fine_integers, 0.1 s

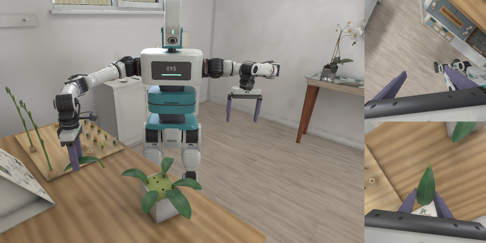R 576 -358 147, 0 0 -100, 99 16 0, 52. L 280 360 217, 0 0 -100, 0 -100 0, 128. Base. Camera 1354 42 713, -90 2 -43, 1 100 2
57575,-35828,14732,-20326,-23930,41,5219,27971,35990,21661,31407,6,-18,12800,0,0,0

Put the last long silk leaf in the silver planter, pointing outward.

57433,-35845,14867,-20353,-23953,-13,4882,27820,36000,21709,31410,5,-1,12800,2127,6,285
